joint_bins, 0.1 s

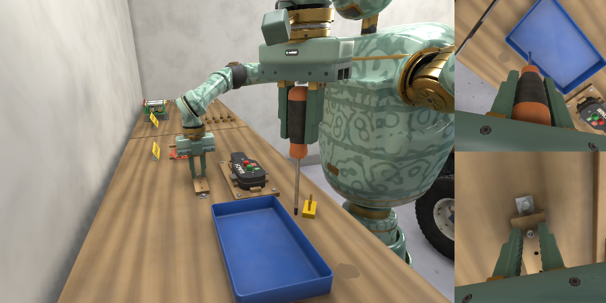R joints 99 16 -102 73 121 -93 -6, 568 -74 27, -1 1 -100, -100 -3 1, 20. L joints 149 60 -121 105 156 -120 113, 445 338 264, -1 0 -100, 53 -85 0, 29. Torso joints 274. Base. Camera 611 670 375, -17 -92 -35, -98 20 -5

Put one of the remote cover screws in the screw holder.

130 128 128 129 130 126 129 47 128 128 128 128 128 128 128 0 128 128 128 128
